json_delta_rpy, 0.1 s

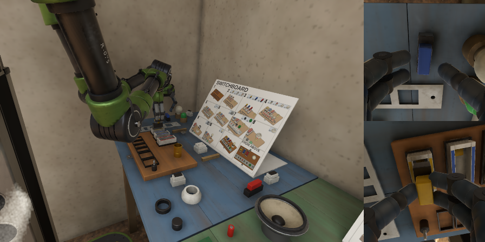R 411 157 910, -1 -8 -100, -15 -99 8, 10, tips 0 -13 145, 12 13 146, -12 14 146. L 557 343 884, 0 0 -100, 99 -16 0, 29, tips 0 23 145, 12 -23 146, -12 -23 147. Base. Camera 73 -599 1226, 49 79 -36, 85 -52 3

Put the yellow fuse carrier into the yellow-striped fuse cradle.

{"right": {"position": {"x": -0.1, "y": -0.9, "z": -2.0}, "rotation": {"roll": 0.6, "pitch": 0.0, "yaw": 0.6}, "grip": 0.00}}
